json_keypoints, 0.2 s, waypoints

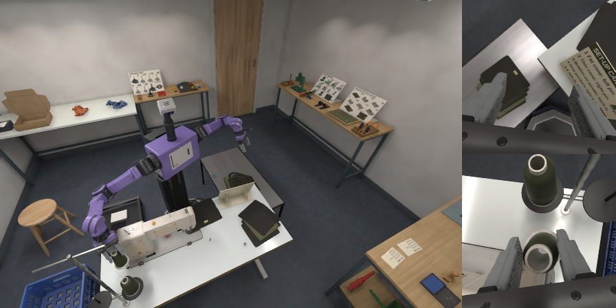R 374 -648 301, 47 -6 -88, -13 -99 0, 45. L 407 401 374, 41 11 -91, 26 -96 0, 80. Base. Camera 1081 -617 1359, -47 59 -66, 77 64 1
{"right": {"points": [317.1, -641.3, 406.6, 377.6, -615.9, 301.1, 369.4, -680.3, 300.8]}, "left": {"points": [358.0, 388.3, 482.2, 420.4, 353.2, 373.7, 394.2, 449.7, 373.5]}, "base": [0.0, 0.0, 0.000]}

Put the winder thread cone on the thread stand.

{"right": {"points": [294.8, -703.6, 424.9, 354.8, -686.2, 318.8, 345.5, -740.4, 318.9]}, "left": {"points": [357.9, 388.6, 482.1, 420.4, 353.6, 373.6, 394.1, 450.1, 373.4]}}
